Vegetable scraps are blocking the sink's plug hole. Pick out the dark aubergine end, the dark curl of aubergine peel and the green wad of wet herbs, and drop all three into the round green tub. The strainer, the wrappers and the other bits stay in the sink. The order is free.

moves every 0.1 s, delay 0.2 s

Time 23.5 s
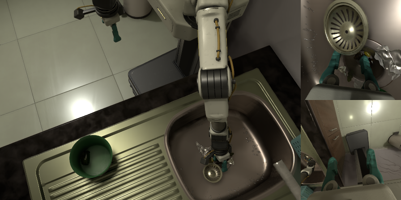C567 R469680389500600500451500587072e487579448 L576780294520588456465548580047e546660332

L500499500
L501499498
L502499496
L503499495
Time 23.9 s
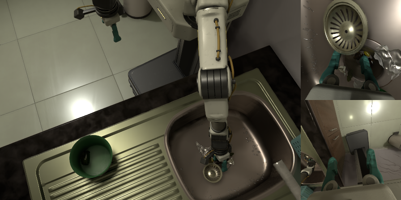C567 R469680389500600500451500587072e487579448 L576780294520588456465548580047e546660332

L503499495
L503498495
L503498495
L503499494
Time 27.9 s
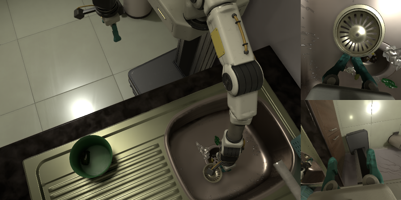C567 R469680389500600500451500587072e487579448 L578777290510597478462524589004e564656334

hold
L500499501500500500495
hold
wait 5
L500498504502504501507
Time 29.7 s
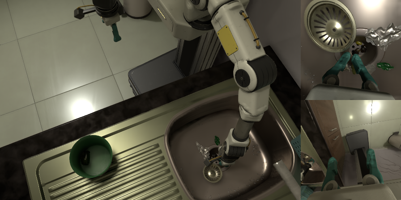C567 R469680389500600500451500587072e487579448 L577777298501600493492507599004e572656337

L499507505503510500500
L500509504502505500500
L500509503
L500508502
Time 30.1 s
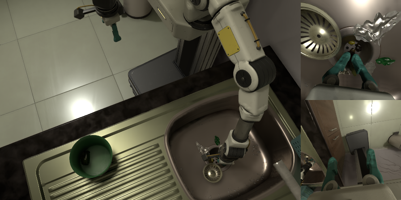C567 R469680389500600500451500587072e487579448 L576780300500600500512500599004e573659339

L499505500499497500500
L499502500499494500500
L498502499500489500500
L498502498500485500500
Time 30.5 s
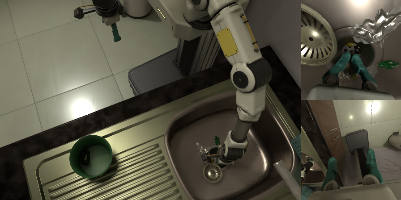C567 R469680389500600500451500587072e487579448 L576783301500600500512500599003e573663340

L498502497500481500500
L497502498500480500500
L497502498500480500500
L497502498500480500500
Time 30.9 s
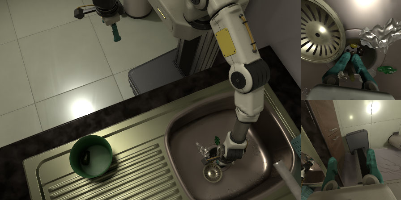C567 R469680389500600500451500587072e487579448 L576783300500600500494500600004e571664340

L498502499500483500500
L498501499500487500500
L499499500500492500500
L499495501500496500526
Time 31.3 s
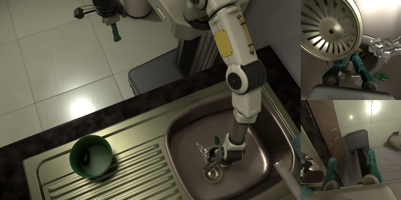C567 R469680389500600500451500587072e487579448 L575783298500600500469500595004e569664339

L500490501500496500500
L500485501499495500540
L500485499497495499540
L501487498494496497527
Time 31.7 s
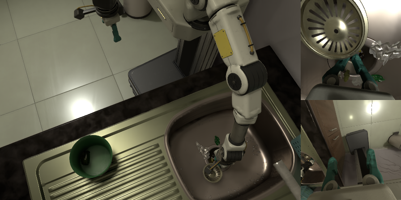C567 R469680389500600500451500587072e487579448 L575782298500600500461500592004e569662338

L504487492487497494500
L505488489483499492500
L505489490481500491500
L503492495482500491500
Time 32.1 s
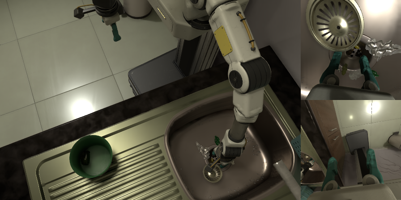C567 R469680390500600500451500587072e487579448 L574778299504600494456507589045e568655335

L503491496482500491500
L503491496483500491500
L503493496487500493500
L502495497490500495500
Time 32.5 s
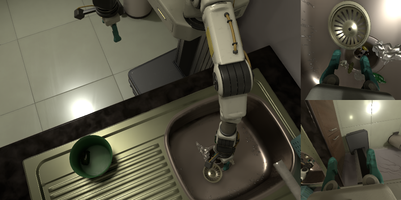C567 R469680389500600500451500587072e487579448 L576774295515594470458533584047e552651330

L502497499
hold
L500499501500500499500
hold
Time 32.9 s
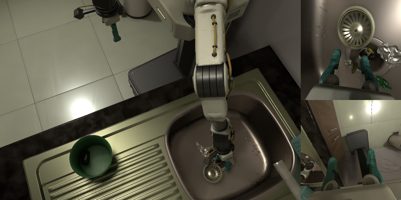C567 R469680389500600500451500587072e487579448 L577772294521588457461548579047e542653330

L500499501
hold
hold
L501507502
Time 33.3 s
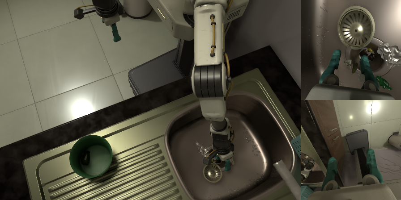C567 R469680389500600500451500587072e487579448 L577772294522588457461548579047e541653330

L501514503
L501516504
L501512503
L500509503
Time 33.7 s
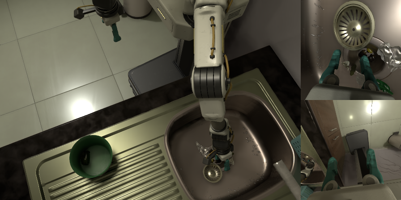C567 R469680389500600500451500587072e487579448 L577776294522588457461548579047e541656331

L500506503
hold
L500501502
hold
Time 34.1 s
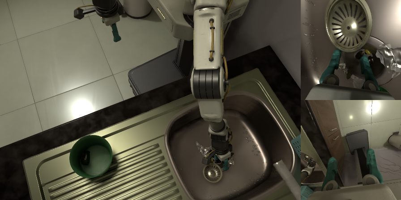C567 R469680389500600500451500587072e487579448 L577779295522588457461548579046e542661332

hold
hold
hold
L501500499
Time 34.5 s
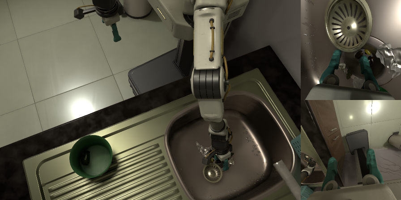C567 R469680389500600500451500587072e487579448 L577779295522588457461548579046e542661332

L502500497
L503500495
L503499495
L503499495
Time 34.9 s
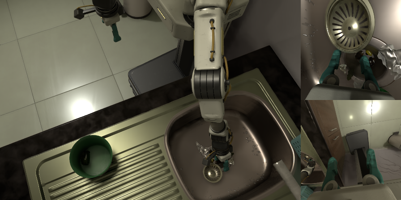C567 R469680389500600500451500587072e487579448 L578780294522588457461548579047e542661332

L504499495
L504499494
L503499495
L502500496
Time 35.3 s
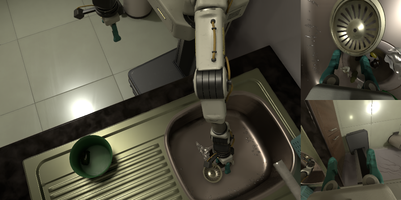C567 R469680389500600500451500587072e487579448 L579780292522588457461548579047e544662333

hold
L501500498
hold
hold
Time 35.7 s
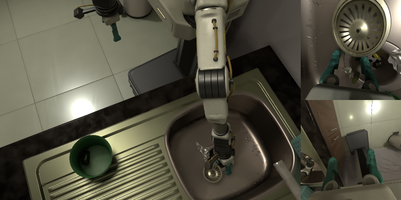C567 R469680390500600500451500587072e487579448 L579780291521588458461548579048e545662333

L500499499499500500489
L500499499499500500485
L500498499
L500498498499500500484
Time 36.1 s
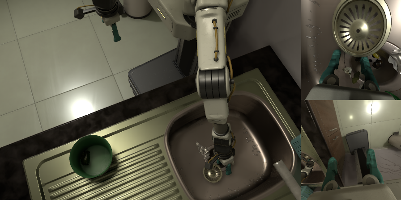C567 R469680389500600500451500587072e487579448 L579780291521588458461547579047e545662333

L500500498
L500500498499500500495
hold
L499500498499500500494
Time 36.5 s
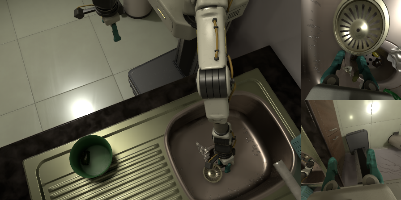C567 R469680389500600500451500587072e487579448 L579779291521588458461547579028e546661332

hold
L499500498499500500494
L499499498
L498500500500500500494
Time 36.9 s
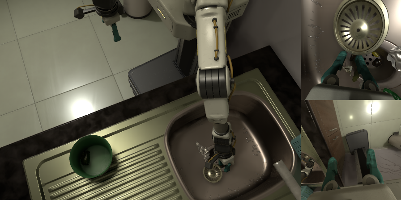C567 R469680389500600500451500587072e487579448 L580778291521588457461548579018e545660332

L498499500
hold
hold
L499499501500500500503
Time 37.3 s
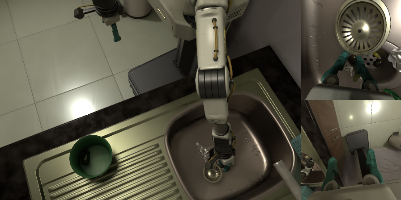C567 R469680389500600500451500587072e487579448 L579778291522588457461548579012e545660332

hold
hold
hold
hold
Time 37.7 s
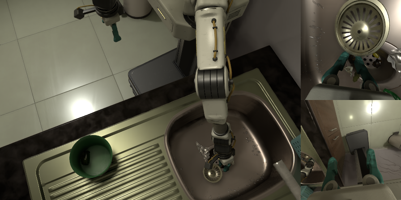C567 R469680389500600500451500587072e487579448 L579778291522588457461548579011e544660332

L500498501
hold
hold
hold
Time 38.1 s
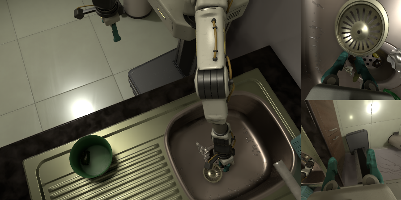C567 R469680389500600500451500587072e487579448 L579778291522588457461548579014e544660332

hold
hold
L500500501500500501496
L500500501501500501500
L500499502500500500500
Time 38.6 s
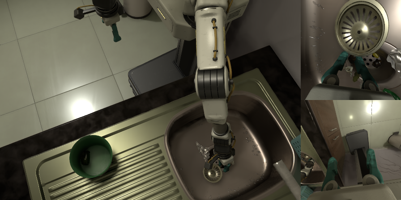C567 R469680389500600500451500587072e487579448 L579778291522588457461548579014e544660332

L499499503499500499497
L499499502498500499500
L499499502498500499500
L499499502497501499500
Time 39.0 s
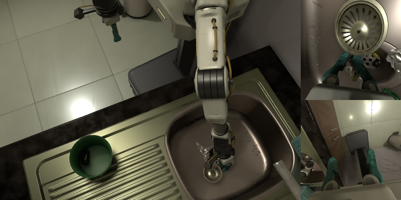C567 R469680389500600500451500587072e487579448 L579778291522588457461548578008e544660332

L499499502497500499500
L500499502497500499500
L500499502497500498503
L500499502496500498503
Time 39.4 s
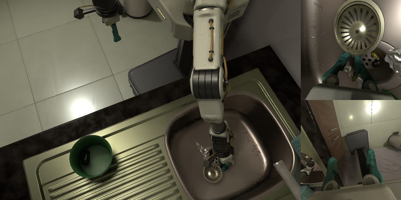C567 R469680389500600500451500587072e487579448 L578778291523586454462552577008e542661332

L499499501496500498503
L500499501497500499503
L500499501499500499497
hold
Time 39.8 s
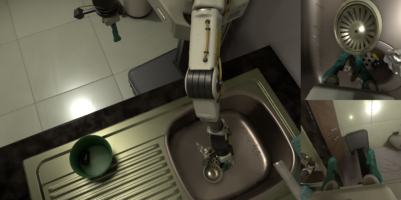C567 R469680389500600500451500587072e487579448 L578778292525583450463556574011e538663333

hold
hold
hold
hold
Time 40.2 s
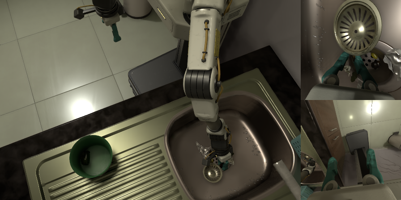C567 R469680389500600500451500587072e487579448 L578778292525583450464556574006e537663334

hold
hold
L500499501503500502500
L500499501506500504500
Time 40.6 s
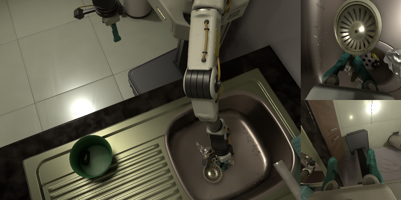C567 R469680389500600500451500587072e487579448 L578778292525583450464556574006e537663334

L501498500510500506500
L501498500513500507500
L501498499515500507500
L501497498515500507500
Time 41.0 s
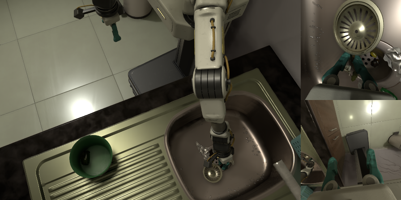C567 R469680389500600500451500587072e487579448 L578778292521588458461547579005e543660332

L501497498515500507500
L502497497513500507500
L502496498511500506500
L502497500507500505500
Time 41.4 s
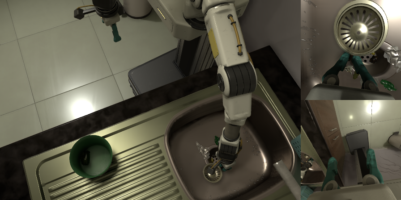C567 R469680389500600500451500587072e487579448 L578777291512597477457526587005e560656333

L501498501504500503500
hold
hold
L499499501
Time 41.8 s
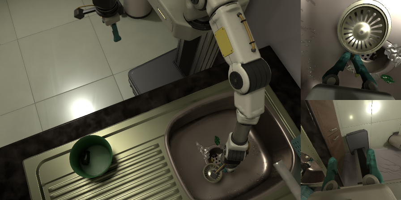C567 R469680389500600500451500587072e487579448 L579777290507599486456516588005e569657336

hold
hold
hold
hold
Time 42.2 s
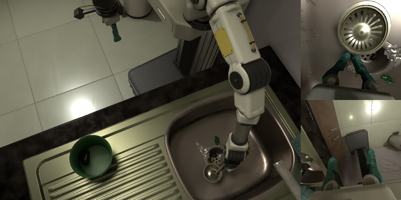C567 R469680389500600500451500587072e487579448 L579777290507599486456515588005e569657336

hold
hold
hold
hold
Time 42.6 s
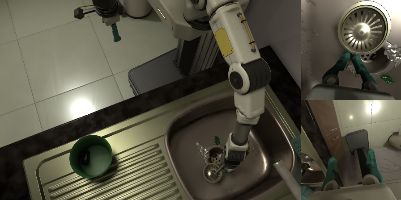C567 R469680389500600500451500587072e487579448 L579777290507599486456515588005e569657336

hold
hold
hold
hold
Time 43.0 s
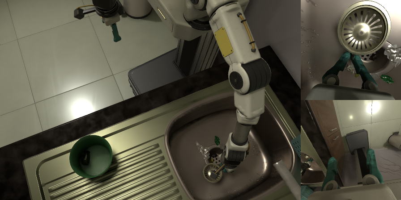C567 R469680389500600500451500587072e487579448 L579777290507599486456515588005e569657336

hold
hold
hold
hold
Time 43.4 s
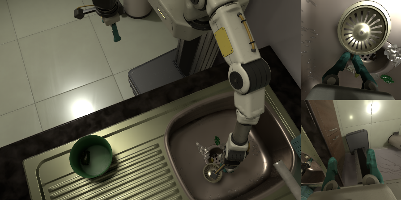C567 R469680389500600500451500587072e487579448 L579777290507599486456515588005e569657336

hold
L500499501500500500497
hold
hold
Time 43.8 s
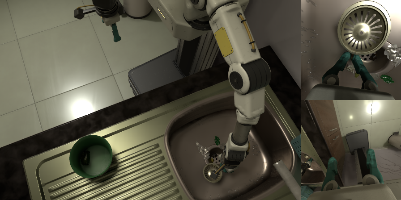C567 R469680389500600500451500587072e487579448 L579777290507599486456515588005e569657336

hold
hold
L500498501500500500503
hold
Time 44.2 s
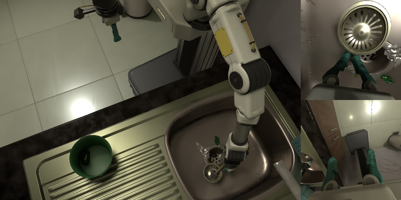C567 R469680389500600500451500587072e487579448 L579777290507599486456515588003e569658336

hold
L499499501
L498499500
L498499500
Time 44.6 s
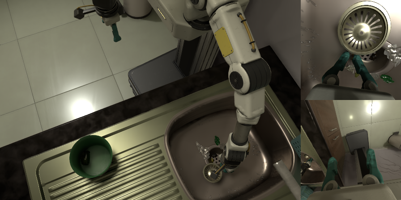C567 R469680389500600500451500587072e487579448 L579777290507599486456515589008e569657336

L498499499
L498499500
L498499500
hold
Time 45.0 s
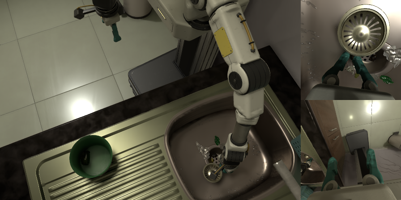C567 R469680389500600500451500587072e487579448 L578777290507599486456515589008e569658336

hold
hold
hold
L499498501
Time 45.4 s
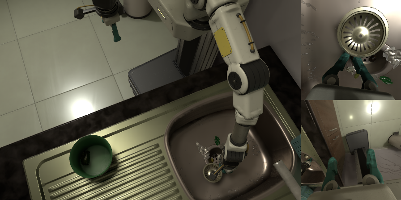C567 R469680389500600500451500587072e487579448 L578777290507599486456515589008e568658336

L498498501
L498499500
L498499500
hold
hold
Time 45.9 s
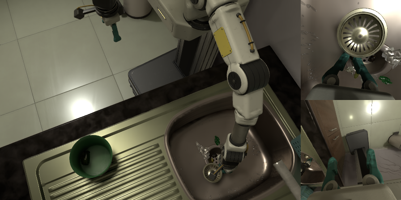C567 R469680389500600500451500587072e487579448 L577777289507599486456515588008e568657336

hold
L500499501500500500495
hold
hold
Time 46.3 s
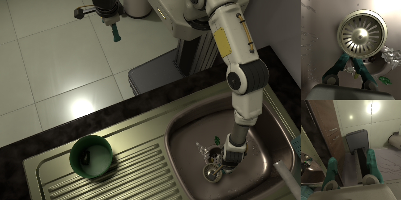C567 R469680389500600500451500587072e487579448 L577777289507599486456515588008e568658336

hold
hold
hold
hold
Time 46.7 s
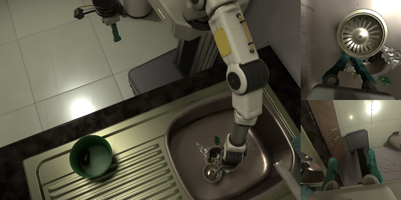C567 R469680389500600500451500587072e487579448 L577777289507599487456515588004e568658336

hold
hold
L500492501
L500485501
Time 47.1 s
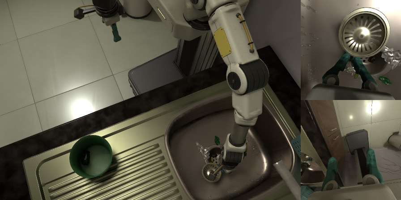C567 R469680389500600500451500587072e487579448 L577777289507599487456515589004e568658336

L500482501
L500485501
L500490501
hold
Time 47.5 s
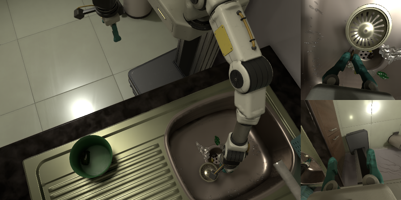C567 R469680389500600500451500587072e487579448 L577772289507599486456515589004e568653335

hold
hold
L497488505499500500500
L494474510
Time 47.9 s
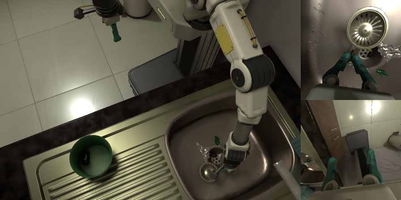C567 R469680389500600500451500587072e487579448 L577770289507599486456515589004e568650334

L491459515499500501500
L489451518
L489446520
L488444521500500501500
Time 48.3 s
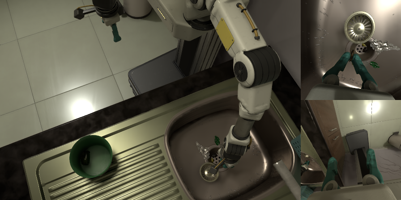C567 R469680389500600500451500587072e487579448 L575760293506599485456516588004e567639333

L486443521499500501500
L483444519499499501500
L479445517499499502500
L475446514499500502500
